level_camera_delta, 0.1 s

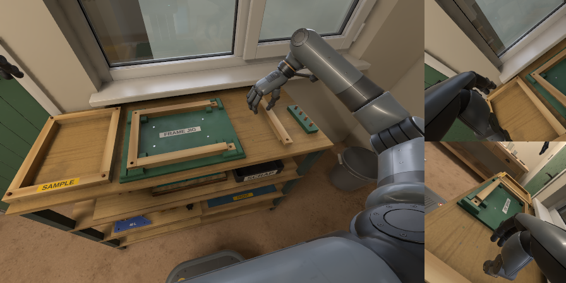R 190 406 506, 0 100 0, -97 0 -23, 39, tips 17 19 124, 26 74 125, 6 75 125, -15 74 121. L -428 182 292, 0 100 0, 24 0 -97, 96, tips 17 13 122, 29 -106 123, 6 -107 125, -18 -107 121. Base. Head -14 50. Camera 488, 0 77 64, 100 0 0

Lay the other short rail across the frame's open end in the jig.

R542506508500501500501t500500500i500500500m500501500r500500500 L500500500 B500500500
